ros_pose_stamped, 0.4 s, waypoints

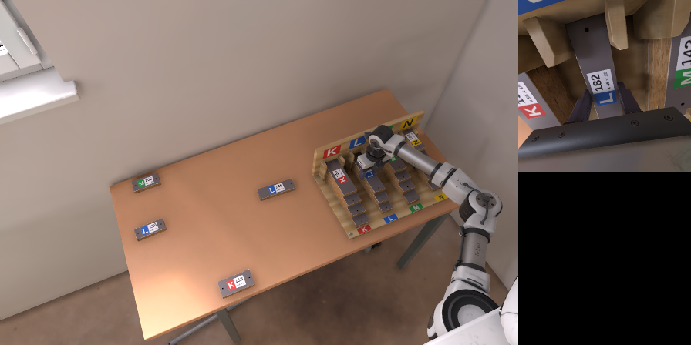R 824 -164 63, -1 0 -100, 1 -100 0, 45. Base. Camera 233 462 1322, 51 -17 -84, -38 -93 -5
pose: {position: {x: 0.8244, y: -0.1642, z: 0.0630}, orientation: {x: -1.000, y: -0.003, z: 0.006, w: 0.001}}
gripper: {position: 0.0453}
base: {forward: 0.0000, left: 0.0000, turn_left: 0.000}

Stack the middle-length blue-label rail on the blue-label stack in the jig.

pose: {position: {x: 0.8267, y: -0.1637, z: 0.0624}, orientation: {x: -1.000, y: -0.004, z: 0.004, w: 0.001}}
gripper: {position: 0.0578}
base: {forward: 0.0001, left: 0.0000, turn_left: 0.000}
